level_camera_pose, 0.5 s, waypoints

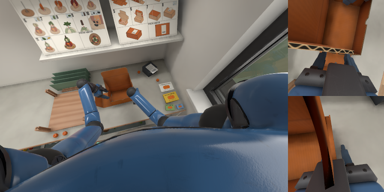R -89 805 450, 1 87 49, 95 -16 28, 33. L -326 747 394, 40 91 13, 28 1 -96, 58. Base. Camera 830, 0 89 45, 100 0 0
R478701363501587549595484528033 L418687349540591513528501404058 B500500500

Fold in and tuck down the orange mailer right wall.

R476704363488587549596498527011 L419689348539591511527500404059
